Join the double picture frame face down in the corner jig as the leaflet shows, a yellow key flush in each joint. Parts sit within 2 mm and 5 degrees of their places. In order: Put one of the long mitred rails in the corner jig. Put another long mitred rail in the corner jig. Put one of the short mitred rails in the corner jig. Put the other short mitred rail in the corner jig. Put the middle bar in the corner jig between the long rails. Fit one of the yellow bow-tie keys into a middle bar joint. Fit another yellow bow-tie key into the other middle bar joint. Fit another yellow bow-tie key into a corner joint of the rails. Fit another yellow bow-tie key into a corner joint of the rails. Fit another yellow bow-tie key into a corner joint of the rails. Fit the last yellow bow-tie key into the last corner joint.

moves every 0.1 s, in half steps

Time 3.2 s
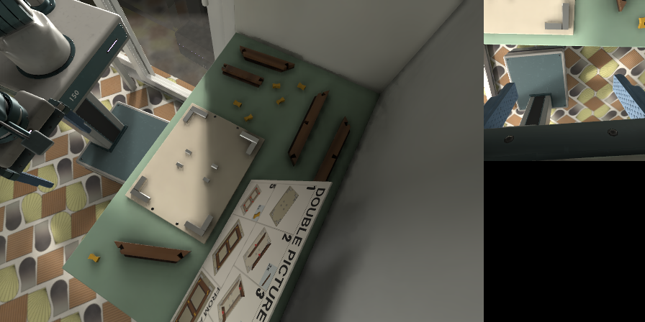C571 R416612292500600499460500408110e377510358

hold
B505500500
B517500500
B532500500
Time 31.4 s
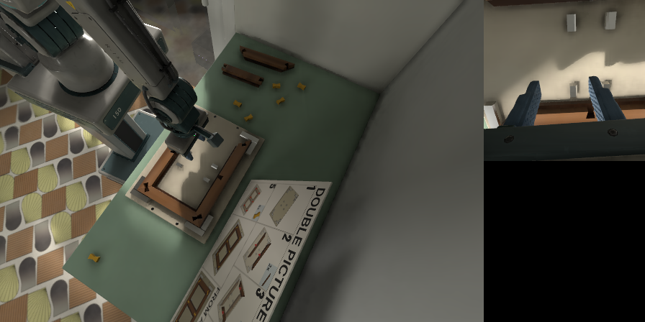C571 R470659318500600499453499411054e436521337

R564500619
R563500617501498499500e534504559
R563500617503498500500e531508556
R563500617501496501500e533512560
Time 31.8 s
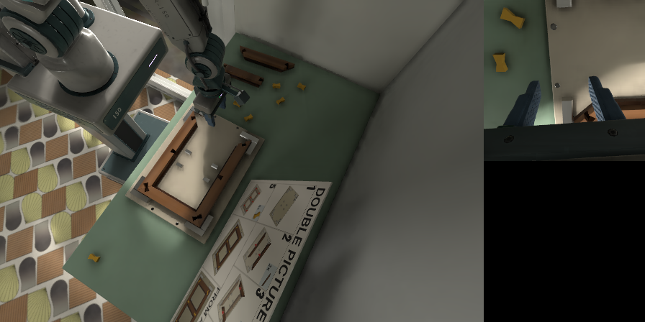C571 R484659343500600499455499411054e444522352

R563500620500496500500
R564500619
R563500617501498499500
R563500617500496500500
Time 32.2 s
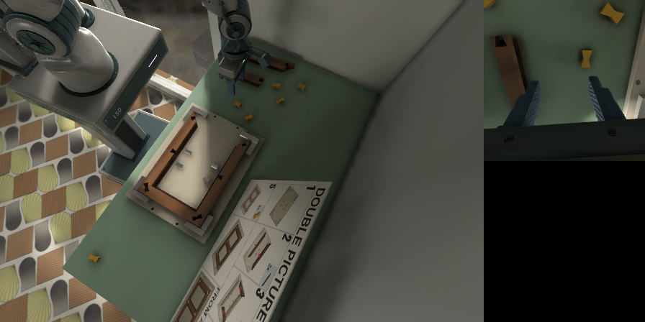C571 R498659369500600499457499410054e452525366

R563498617
R561498613501498499500
R556500604503498500500
R544506580
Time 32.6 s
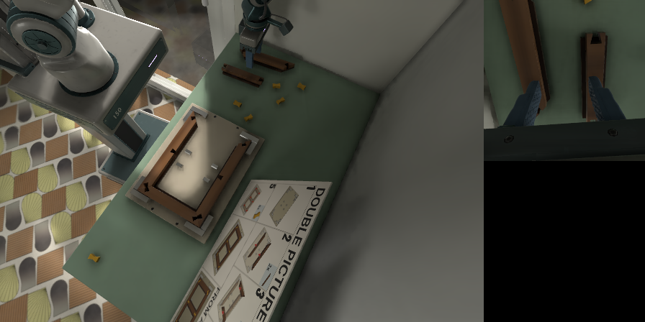C571 R512659393500600499459499409054e458532379

R526514547500498500500
R512514521
R504508507
hold
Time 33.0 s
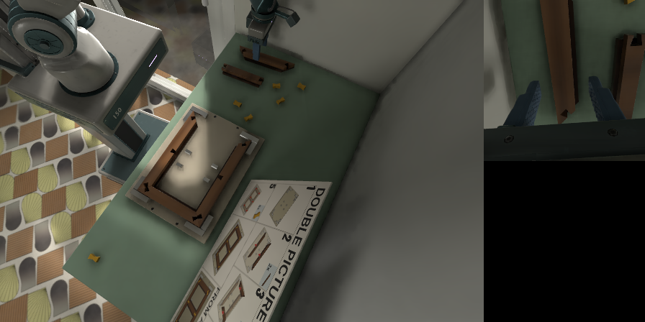C571 R516661400499600499460499409054e461536383

hold
hold
hold
R501516499501500499500
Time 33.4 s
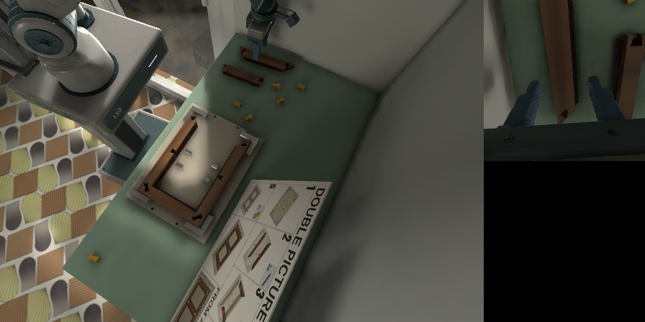C571 R516662400500600499460499409054e461536383

R504530496
R504536496
R501532499
R501524501
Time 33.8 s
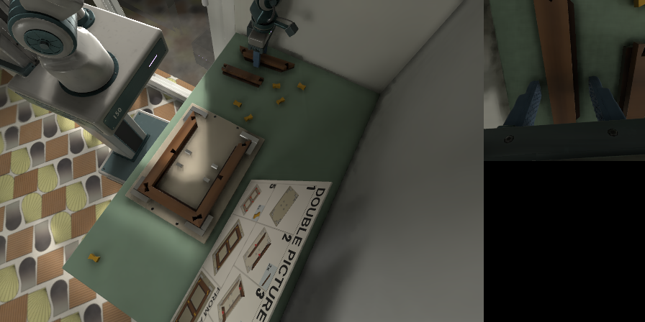C571 R516669400500600500460500408054e465540383

R500516500
hold
hold
R500500500500500500460
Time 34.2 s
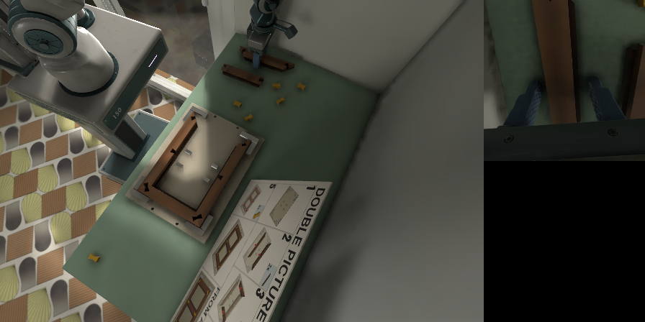C571 R516670400500600500460500408054e466541384

R500500500500500500460
R500500500500500500460
R500500500500500500490
R500500500500500500490
R500500500500500500490
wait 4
R500482500
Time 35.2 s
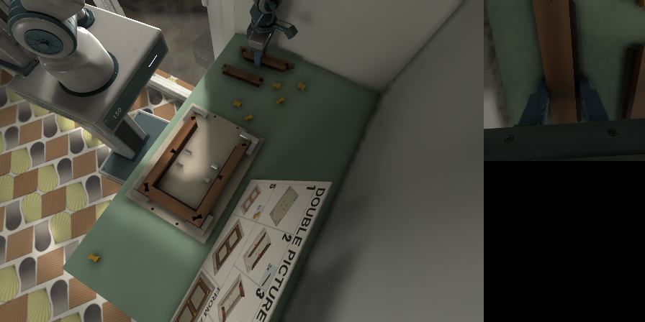C571 R516671400500600500460500408033e466541384

R499464496
R490444481
R479438464
R463456433500502500500
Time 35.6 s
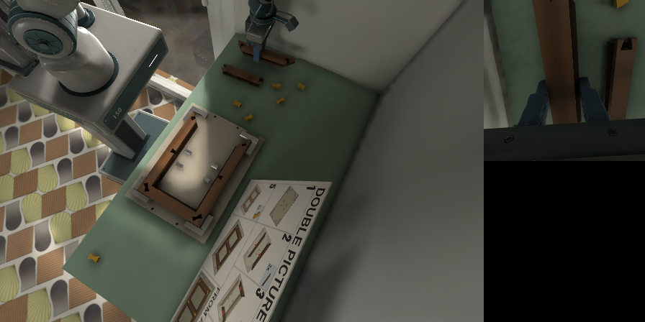C571 R514660396500600500460500408033e460533380

R448484406500506500500
R441498390500506500500
R437500386499506501500
R436500384499506501500
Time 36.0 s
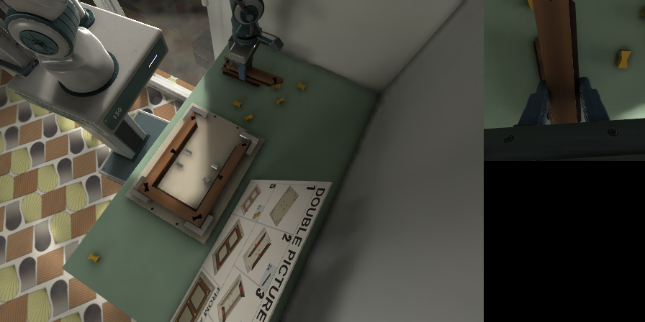C571 R502658374501600500456500410033e452526368

R437500383500506500500
R437500383500506500500
R437500386
R443500394499504501500
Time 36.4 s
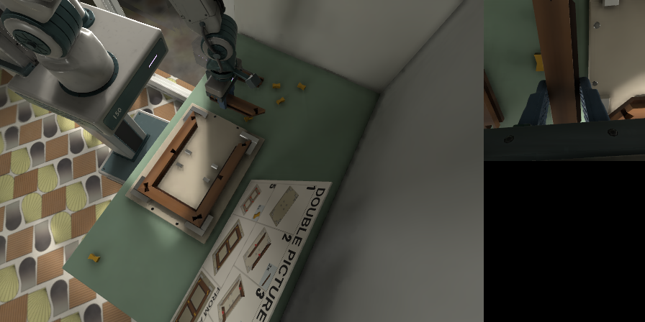C571 R488658349501600500453500412033e445522355

R449498407499506501500
R466500436
R481502466
R493506487
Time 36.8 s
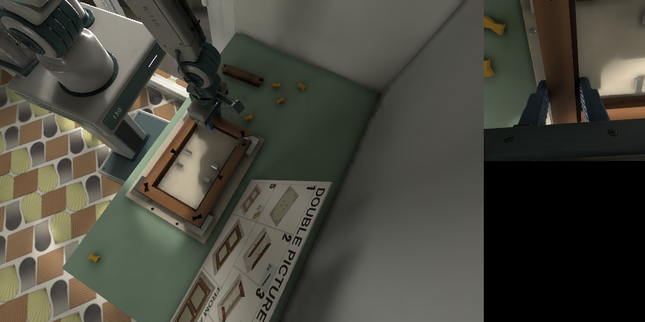C571 R480658334500600500450500413033e441521347

R499506496
hold
R500502500
hold
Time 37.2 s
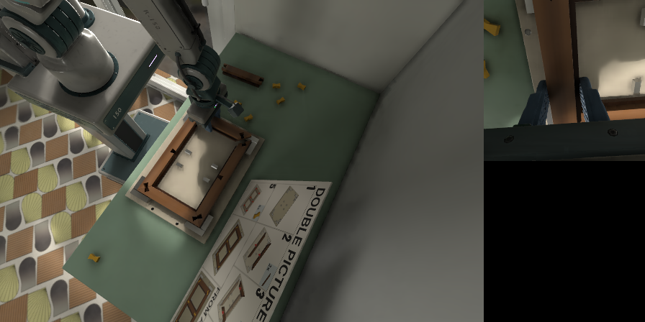C571 R480659334500600499450500413033e442521347

hold
R503506500
R503514500
R501520499
